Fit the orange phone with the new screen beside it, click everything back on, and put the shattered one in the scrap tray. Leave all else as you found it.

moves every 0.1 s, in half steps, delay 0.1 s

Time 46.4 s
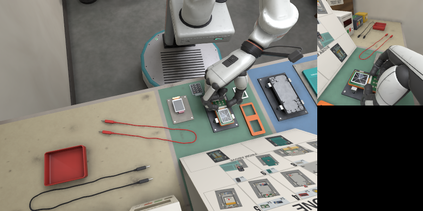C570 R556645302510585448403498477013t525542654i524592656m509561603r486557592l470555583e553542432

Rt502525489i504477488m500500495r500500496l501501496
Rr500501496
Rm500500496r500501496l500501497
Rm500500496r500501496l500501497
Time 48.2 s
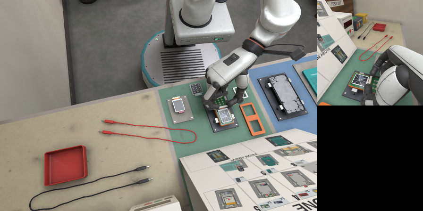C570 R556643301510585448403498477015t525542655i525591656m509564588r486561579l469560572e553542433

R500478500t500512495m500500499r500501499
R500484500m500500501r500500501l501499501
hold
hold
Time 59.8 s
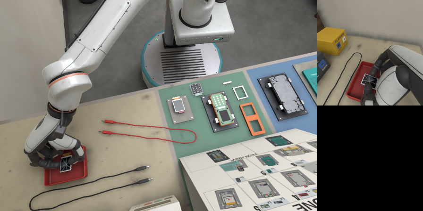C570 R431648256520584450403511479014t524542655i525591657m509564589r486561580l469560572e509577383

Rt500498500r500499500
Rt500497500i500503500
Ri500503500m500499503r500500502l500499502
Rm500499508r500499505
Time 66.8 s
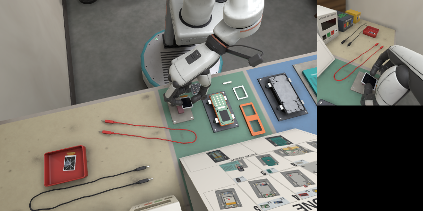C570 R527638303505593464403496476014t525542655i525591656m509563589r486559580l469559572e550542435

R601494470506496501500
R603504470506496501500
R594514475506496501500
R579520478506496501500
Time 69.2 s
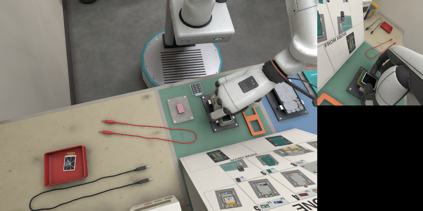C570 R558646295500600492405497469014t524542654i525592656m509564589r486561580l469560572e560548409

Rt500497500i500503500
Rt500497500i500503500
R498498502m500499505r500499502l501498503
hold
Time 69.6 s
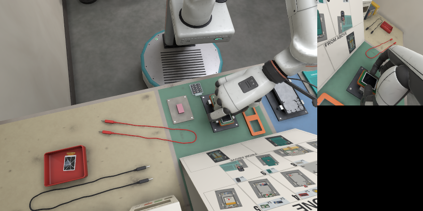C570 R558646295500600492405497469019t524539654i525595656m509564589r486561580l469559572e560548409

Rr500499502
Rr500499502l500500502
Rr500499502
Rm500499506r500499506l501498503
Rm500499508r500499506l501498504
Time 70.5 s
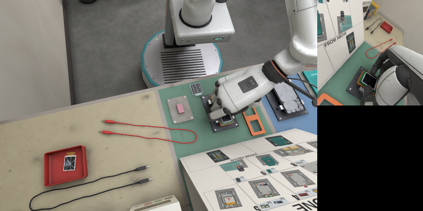C570 R558646295500600492405497469020t524538654i525596656m509562603r486557591l470555581e560548409

R508464536500502500500m500500501r500500501l500501502
R518466566500504500500m500500501r500500501l500501502
R522474589502506500500t500501500i500499500m500500499l500501500
R526486600502506500500t500500501m499500500
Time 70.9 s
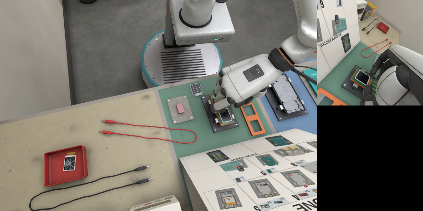C570 R560639302500600491405497470017t524539654i525594656m509562605r486557593l470555584e559545417

R526502602502506500500
R525516598504506501500m500500501
R520534577i500501500
R513544551504504501500l501499500
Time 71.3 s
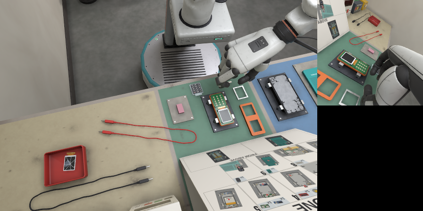C570 R566639324499600491403496475017t524539655i525593656m509562605r486557593l469556584e555542431

R505546525
R501538508
R498522502
hold
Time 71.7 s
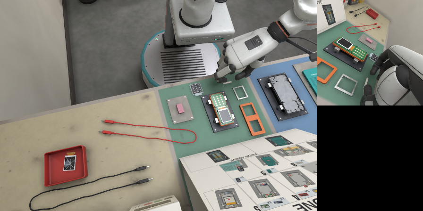C570 R568648330498600492403496476017t524539655i525594656m509562606r486557593l470555584e555542431

hold
R498508500
R496518497500498498500
R498518498
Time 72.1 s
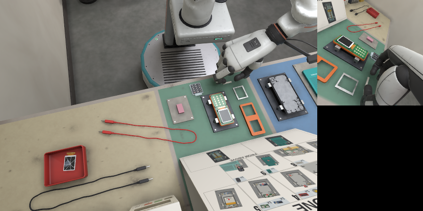C570 R568649330498600493403497476017t524539655i525594656m509562606r486557593l470555584e556542430

R498512500
R500506502
hold
hold
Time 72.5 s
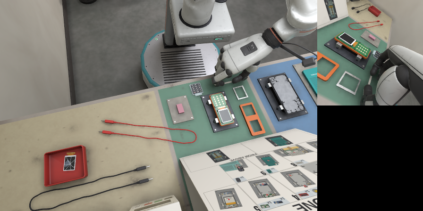C570 R567653330499600493403497475017t524539655i525594656m509562606r486557593l470555584e556543429

Rt500503499i500498500
Rt500509499i500492500
Rt500501499i500499500
Rt500501499i500498499m500500498r500500498l500501499
Rt501504498i501496497m500499495r500500496l501500496
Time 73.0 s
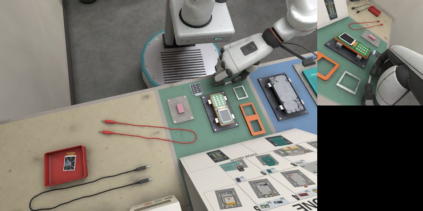C570 R568653330499600493403497475013t524543655i524592657m509562606r486557593l470555584e556543429

Rr500500496l501501496
Rm500500495r500500496l501501496
Rt500505498m500500495r499500496l501501496
Rr499500496
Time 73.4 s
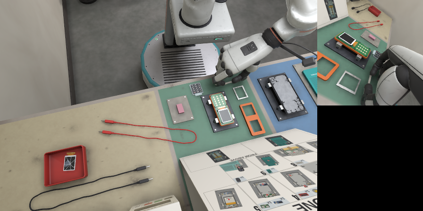C570 R568653330499600493403497475013t524542655i525592656m509561600r486557589l470556580e556543429

Rm500500496r500501496l500501497
Ri501495499m500500496r500501496l500501497
R498496500
R498484500m500500496r499501497l500501497
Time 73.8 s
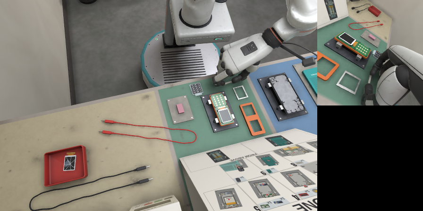C570 R568653330499600493403497475013t524542654i525592656m509561595r486558584l470558576e556543429

R498468500
R498450498t501505498m500501497r500502498l500501498
R494438489
R483446460m500502499r500502499l500501499
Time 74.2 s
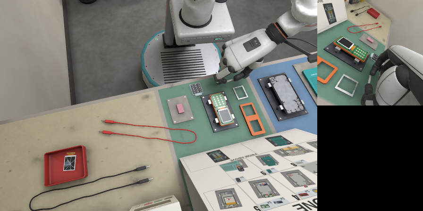C570 R567646330499600493403497475013t524542654i525592657m509562590r486559581l469559573e555542432

R470462431
R464486418
R463500414498502502500
R465510422
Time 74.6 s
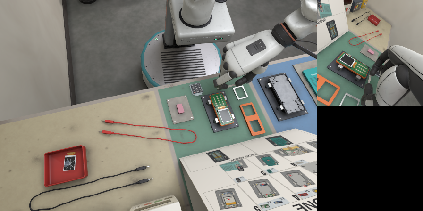C570 R562638317499600494403498475014t524543654i525592657m509564589r486560580l469560572e556543426

R471514438
R483520460
R493524484
R496516497
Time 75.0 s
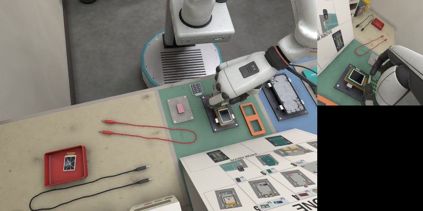C570 R556641303499600494403497476014t524543654i525592657m509564589r486560580l469560572e559546414

R498504502
hold
hold
R500500502500506500500
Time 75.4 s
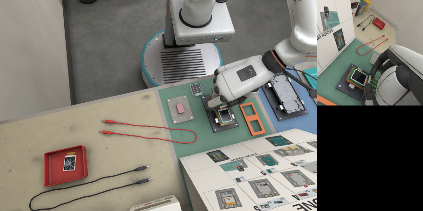C570 R556643302499600493403497476014t524543654i525592657m509564589r486560580l469560572e559546414

R498502502500510500500
R498504502500510500500
R498504502500508500500
R500506502
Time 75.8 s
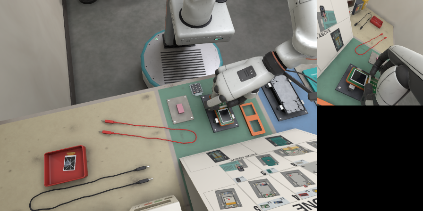C570 R556644302498600492402497482014t524543654i525592657m509564589r486560580l469560572e560547411

R500508502t500504499i500496498
Rt500501500i500499500
Rt500499500i500501500
R498500502i500502500
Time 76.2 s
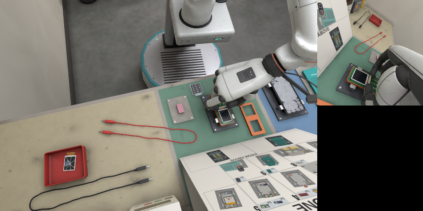C570 R556645303498600493401497483014t524542654i525592657m509564589r486560580l469560572e560547411

Rt500498500
Ri500502500
hold
Rt500499500m500500501r500500501l500500501
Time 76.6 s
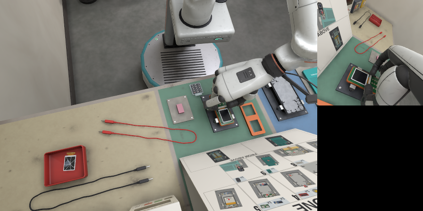C570 R556645303498600493401497483016t524541654i525594657m509564589r486560580l469560572e560547411

hold
Rt500499500
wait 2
R500496502500496500500
R500492502500492500500
R498490502500490500500m500499504r500499503l500499502
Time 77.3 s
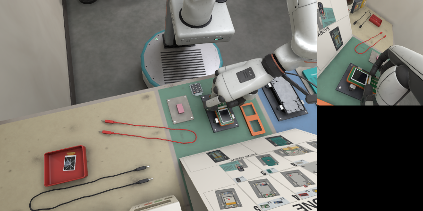C570 R556645303498600493402497482018t524540654i525594657m509564590r486560581l468560573e560547411

R498490500500490500500m500499508l502496505
Rm500500508r500498508l501498504
Rm500500508r500499506l501498507
Rm500499507r499500505
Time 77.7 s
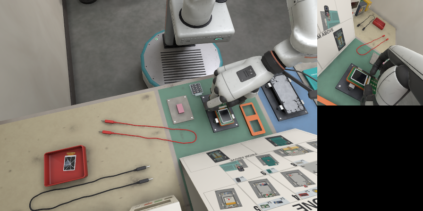C570 R556643302498600493403497476017t524540654i525594657m509563599r486558587l469557578e559546413

Rt500505501i500494500m500499506r500499506l501499506
Rt500506501i500493500
Rt500502500i500498499m499500500r500499502l501500501
Ri500498500m500500501r500500501l500500501
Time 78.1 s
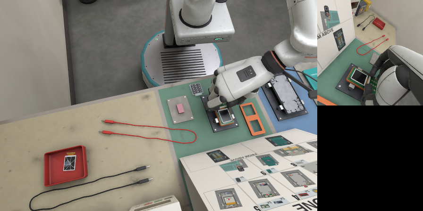C570 R556643302498600493403497476011t524544655i525590657m509562605r486557593l470556584e559546413

Rt500501500i500495500
Rt500503500i500495500m500500501
Rt500504500
Rt500504500i500498500
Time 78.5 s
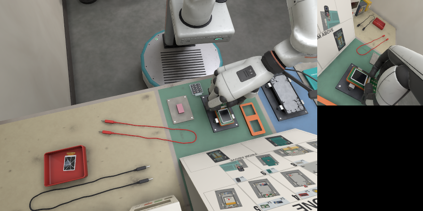C570 R556643302498600493403497476007t524545655i525586657m509561606r486557594l469556585e559546413

Rt500500499i500498499m500500499r500500499l501500499
Rt501500500i500499500m500501500l501500500
Ri500499500
Rt501503499i501497499m500500498r500500498l500500498
R498502502t500501500i500499500m500500501r499500500l500500499
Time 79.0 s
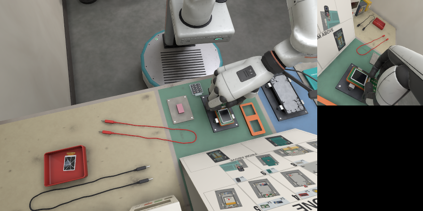C570 R556643302498600493403497476004t525548654i526584657m509562605r486557593l470556584e559546413

R498508502t500503499i500497499m500500499r500500499l500500499
R500512502t499501501i499501501m500500501r500500501l500500501
R500512502i500501500r500500501
R499516504
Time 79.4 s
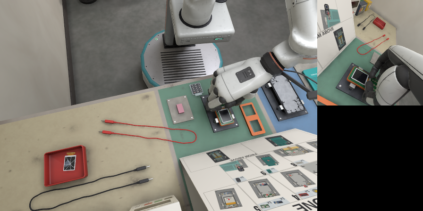C570 R556645302498600492403497476001t524550654i526583656m509561604r486557593l470556584e559546413

R497520504t500499501i500502501
R497522504
Rt500498502
R498512502t500501501i500499500m500500499r500500499l501500499
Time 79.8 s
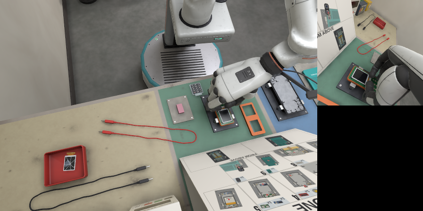C570 R556645302498600492403497476001t525550653i526583655m509561605r486557594l469556584e559546413

R497498504t500503500i500497499m500500495r500500496l501501496
R497484508t500501500i500499500m500500497r500500497l501500497
R495474515t500493501i499507501m500500499r500500499l500500499
R495476515t499484503i498515502m500500503r500500503l500500502
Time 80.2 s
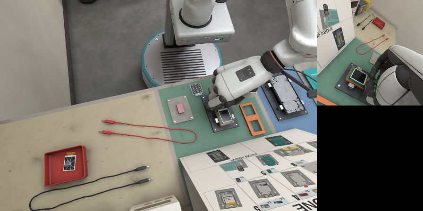C570 R555643303498600493403497476000t525552653i526582655m509562601r486557590l470556581e559546414

R496488509t499484501i498516501m500500503l500500503
Rm500500503
Ri499504500r500500501
hold
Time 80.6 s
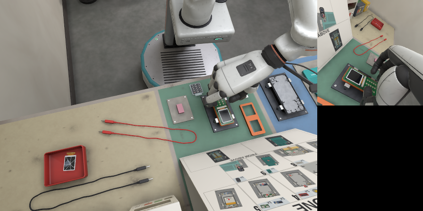C570 R555641305498600493403497476024t524535654i524599656m509561605r486557593l470556584e558545417

R507496505
R518492513
R534486525
R554482536
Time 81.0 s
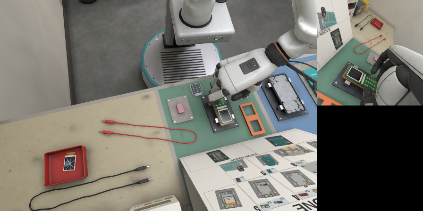C570 R558640307498600493403497476025t524534654i523599656m509561605r486557594l470556584e558545417

R567488545500500498500
R578500551
R569520547
R551536534
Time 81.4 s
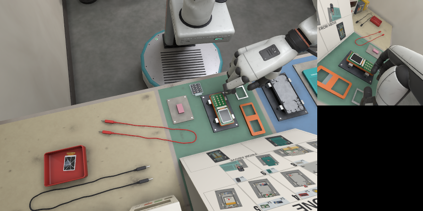C570 R573639316498600492403497476025t524534654i523599656m509561605r486557594l470556584e560544422

R525544519
R509542508
R500530502
hold
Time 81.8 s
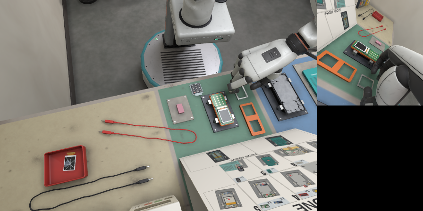C570 R579648320499600493403497476025t524534654i523599656m509561605r486557594l470556584e562545420

hold
hold
hold
R498510502500498500500
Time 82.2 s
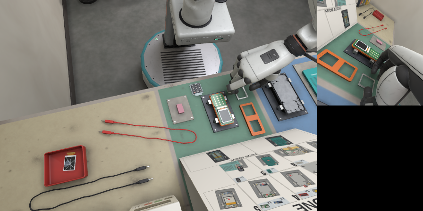C570 R579648320499600493403497476025t524534654i523599656m509561605r486557594l470556584e562545420

R498518502
R498518502500498500500
R498512502
R498508502
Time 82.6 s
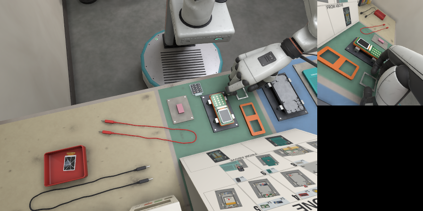C570 R578652320499600493403497475025t524534654i523599656m509561605r486557594l470556584e563545419

R498502502
hold
Rt500506500i500497500
Rt501508500i501492500
Ri502488500
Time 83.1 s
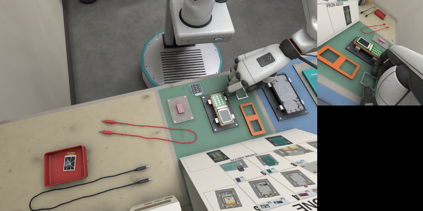C570 R578653320499600493403497475023t524535654i524599656m509561605r486557594l470556584e563545419

Rt500501500i500499500
Rt500501499i500498498m500500499r500500499
Rt500505498i500496497m500500496r500500496l501500496
Rt500506498i501493497m500499495
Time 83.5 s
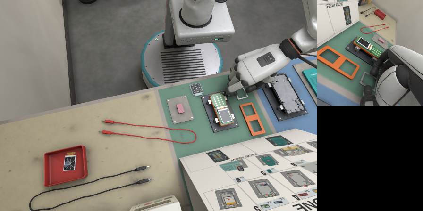C570 R578652320499600493403497475018t524538655i524595657m509561605r486557594l470556584e563545419

Rm500500495r500500496l501501496
Rt500508497i501492497m500500495r500500496l501501496
Rm500500495r500500496
Rm500500496r500501496l500501497
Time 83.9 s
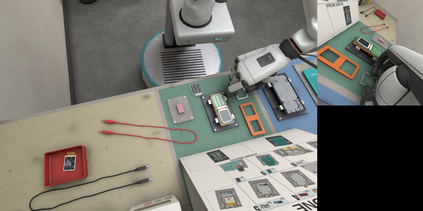C570 R578652320499600493403497475018t524538655i524595657m509561599r486557588l470557579e563545419

R498496500m500500496r500501496l500501497
R498484502m500500496r500501496l500501497
R498466500
R494446497t501508497m500501497r499501497l500501497
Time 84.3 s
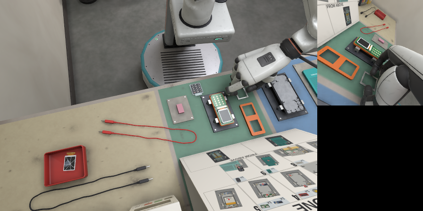C570 R578651320499600493403497475018t524539655i524595657m509561593r486558583l470558575e563545419

R488436488
R468444464
R448464440m500502498r500502499
R438486430500502500500
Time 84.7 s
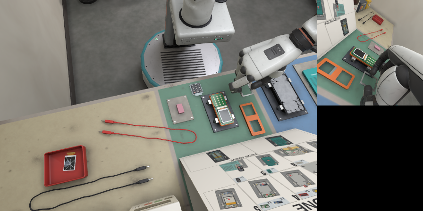C570 R575639316499600492403497475019t524539655i524595657m509562590r486558580l469559572e561544421

R436500427
R443510433498502502500r499502499
R453516445
R468522464
